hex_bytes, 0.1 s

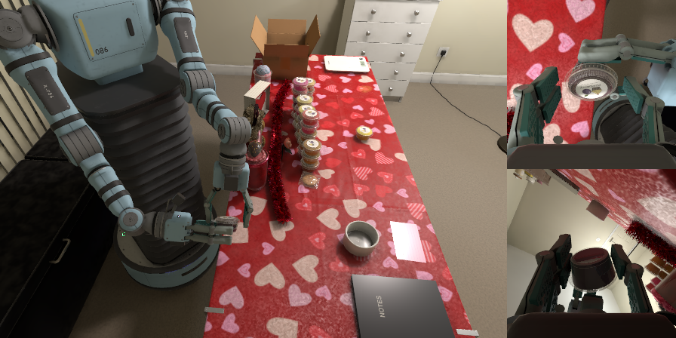R -74 679 469, 99 15 0, -8 55 83, 51. L -67 651 488, -10 92 -38, -99 -12 -3, 82. Camera 773, 0 70 72, 100 0 0

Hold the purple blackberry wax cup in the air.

7FD8167FF7F07F98EA97880080080080080080051B
